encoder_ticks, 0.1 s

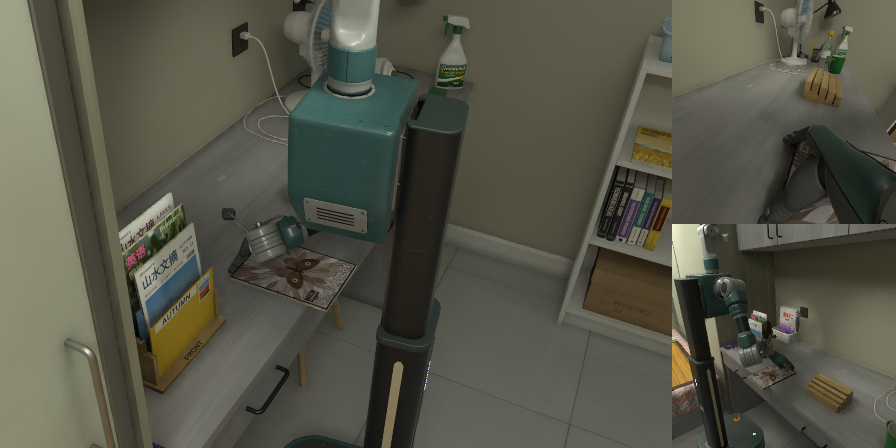R joints -13 31 -38 109 -33 -94 152, 344 -250 764, 53 -10 -84, -10 -99 5, 96, tips 15 -13 123, 24 104 125, 7 107 125, -10 40 66, -21 39 59. Torso joints 787. Base. Camera -188 965 1808, 20 -79 -58, -96 -28 6
1895,2405,1618,3294,1672,980,3774,96,15,-13,123,24,104,125,7,107,125,-10,40,66,-21,39,59,787,0,0,2048

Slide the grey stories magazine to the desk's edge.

1891,2406,1622,3295,1684,985,3777,96,14,-12,123,24,106,124,1,102,126,-10,40,65,-21,39,59,786,0,0,2048
